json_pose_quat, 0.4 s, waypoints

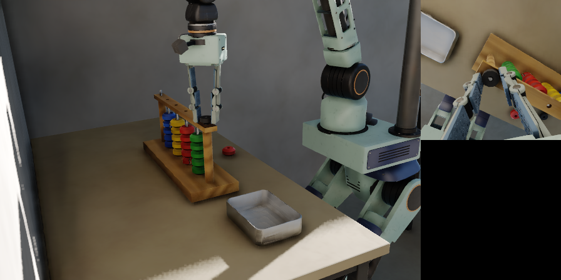R 509 60 210, 1 0 -100, 70 -72 1, 32. Base. Camera 892 929 484, -39 -86 -34, -90 43 -5
{"arm": {"position": [0.509, 0.060, 0.210], "rotation": [0.001, 0.927, 0.376, 0.004], "gripper": 0.032}, "base": [0.000, 0.000, 0.000]}

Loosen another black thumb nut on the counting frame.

{"arm": {"position": [0.508, 0.061, 0.209], "rotation": [0.001, 0.926, 0.377, 0.004], "gripper": 0.020}}
